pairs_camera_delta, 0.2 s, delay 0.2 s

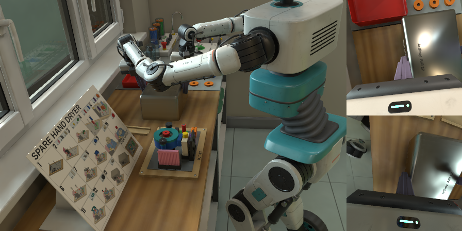R 54 -111 1560, -1 86 51, -98 -11 16, 0. L -128 -113 1594, 22 67 71, 96 -3 -27, 0. Base. Camera 764, -8 -86 -50

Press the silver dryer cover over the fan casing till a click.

R: position x=-5 y=-11 z=-5 rotation rx=+0.3 ry=-0.4 rz=+0.9 grip=+1 | L: position x=+5 y=-11 z=-6 rotation rx=-0.4 ry=+1.1 rz=-0.7 | base forward=+0 left=+0 turn_left=+0.0
